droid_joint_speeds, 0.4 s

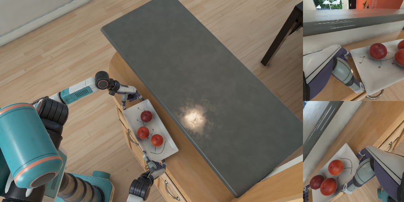R joints 58 22 -87 101 -131 39 -58, 421 184 70, -31 87 -38, 80 2 -60, 64, tips 15 -10 122, 16 102 119, 6 37 87, -9 32 79, -18 32 70. L joints -35 16 50 122 65 -62 17, 272 446 40, 35 -49 -80, -79 -61 2, 65, tips 14 10 122, 16 -104 118, 6 -37 87, -9 -31 79, -18 -32 71. Torso joints 522. Camera 467 -145 1374, -8 42 -90, 99 16 -1

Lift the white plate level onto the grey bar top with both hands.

[-0.09, 0.23, 0.22, 0.68, -0.42, 0.52, 0.58, 0.46, 0.000, 0.000, 0.000, 0.000, 0.000, 0.000, 0.000, 0.000, 0.000, 0.000, 0.000, 0.000, 0.000, 0.000, 0.000, -0.10, 0.18, 0.18, 0.21, 0.29, -0.23, 0.08, 0.29, 0.000, 0.000, 0.000, 0.000, 0.000, 0.000, 0.000, 0.000, 0.000, 0.000, 0.000, 0.000, 0.000, 0.000, 0.000, 0.000]
